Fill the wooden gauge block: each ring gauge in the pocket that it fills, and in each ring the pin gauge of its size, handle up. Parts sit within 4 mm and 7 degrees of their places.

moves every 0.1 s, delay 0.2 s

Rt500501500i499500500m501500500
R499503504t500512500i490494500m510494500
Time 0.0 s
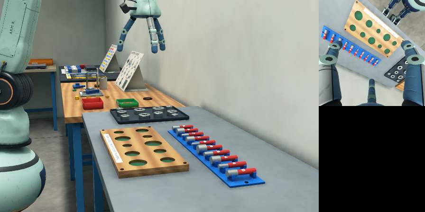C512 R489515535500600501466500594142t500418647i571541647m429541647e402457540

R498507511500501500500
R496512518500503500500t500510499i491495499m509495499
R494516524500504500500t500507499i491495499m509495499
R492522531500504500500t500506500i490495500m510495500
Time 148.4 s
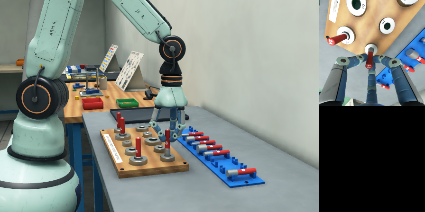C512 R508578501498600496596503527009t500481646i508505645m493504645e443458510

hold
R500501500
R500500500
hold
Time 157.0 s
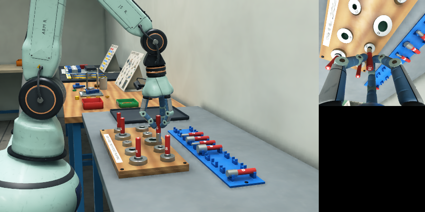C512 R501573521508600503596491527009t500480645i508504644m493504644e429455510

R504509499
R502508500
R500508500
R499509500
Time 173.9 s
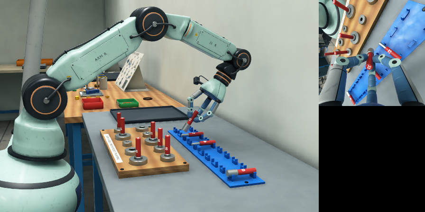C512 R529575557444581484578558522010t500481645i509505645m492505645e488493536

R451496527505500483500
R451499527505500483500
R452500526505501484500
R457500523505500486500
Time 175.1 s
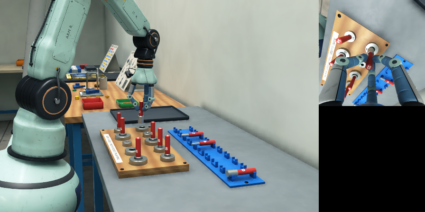C512 R485573581494600499596506527010t500481645i509504645m492504645e444460526

Rt500510496i490493494m510494494
hold
Rt500510495
Ri490493493
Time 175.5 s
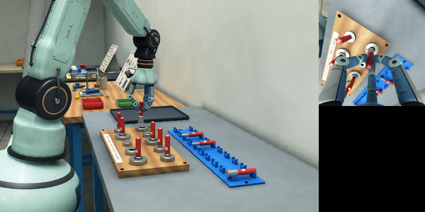C512 R485573581493600499596507527009t500481645i509504645m492504645e444460526

hold
hold
R500502500500500498500
R501505500500500497500
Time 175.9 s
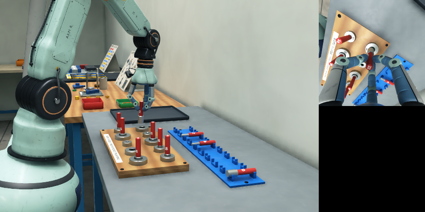C512 R485573581493600499596507527009t500481645i509504645m493505645e444460526

R501507500500500497500
R500508500500500497500
R500508500
R500508499
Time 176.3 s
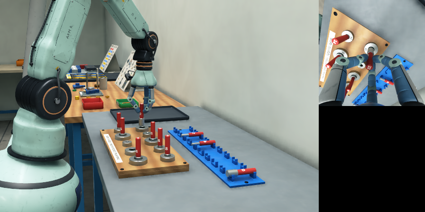C512 R485575581497600499596503527009t500481645i509504644m493505645e444460526

R500509500
R499510500
R500509500
R500507500
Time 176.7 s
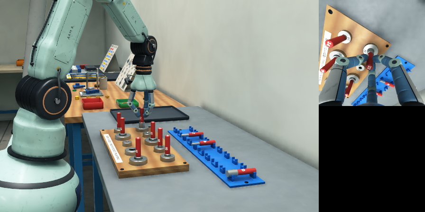C512 R485579581498600499596502527009t500481645i509504644m493505645e445461528

R500504500
hold
hold
R500501500t500507497i493494496m507495496
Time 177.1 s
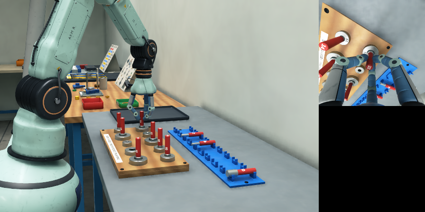C512 R485582581498600499596502527009t500481645i508504644m493505645e447462529

Rt500503499i498498499m502498499
R500500500t500499500i501501500m499501500
R500499500t500497500i503502500m497502500
R500495500t500495500i504502500m496502500
R500489500t500493501i510506501m489506501
R500480500t500496501
R501474500t500501501
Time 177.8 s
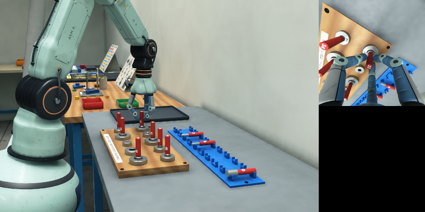C512 R485581581498600499596502527015t500478645i511506645m490506645e446462529

R507474497499500503500i503502501
R515480495498500507500
R528495491497500511500
R539510488496500515500m499500500
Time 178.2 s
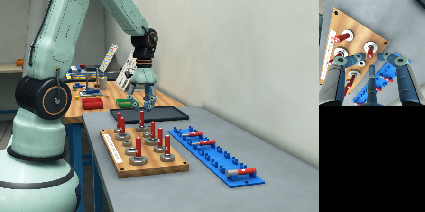C512 R486571580497600499596503527031t500476646i520511646m480511646e443460525

R543517487495500517500
R544518487495500517500
R542517486495500516500
R542518486495500517500
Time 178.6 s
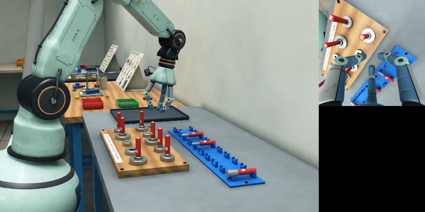C512 R501573576476597493593525526031t500476646i520512647m480512646e458467532

R542518487495500517500
R542518487495500516500
R537516488495500514500
R529514491496500511500
